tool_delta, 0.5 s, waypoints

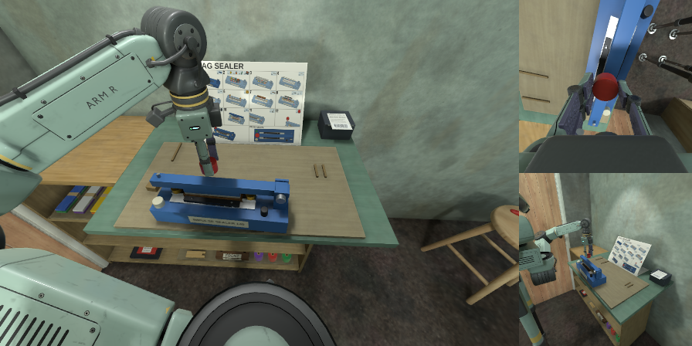R -119 322 341, 1 100 0, 18 0 -98, 39. Base. Camera 519, 0 73 69, 100 0 0

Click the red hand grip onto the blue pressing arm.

R378471504500499531488 B500500500
